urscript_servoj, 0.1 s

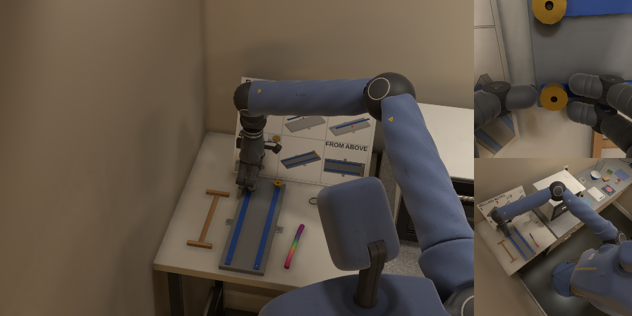R joints 111 -1 -130 68 -59 34 6, 924 81 26, 0 0 -100, -90 43 -1, 28, tips 0 -26 158, 15 24 160, -15 25 160. Torso joints 635. Base. Camera -790 327 1527, 77 -9 -63, -12 -99 0
servoj([1.9418, -0.0210, -2.2690, 1.1833, -1.0359, 0.5881, 0.1065])
rq_move(207)
set_thumb([0.000, -0.026, 0.158])
set_index([0.015, 0.024, 0.160])
set_middle([-0.015, 0.025, 0.160])
set_torso([0.635])
set_base([0.000, 0.000, 0.0000])

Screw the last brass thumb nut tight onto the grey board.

servoj([1.9903, -0.0516, -2.3758, 1.2119, -0.9027, 0.6543, -0.3147])
set_thumb([0.000, -0.026, 0.159])
set_base([0.000, 0.000, -0.0003])
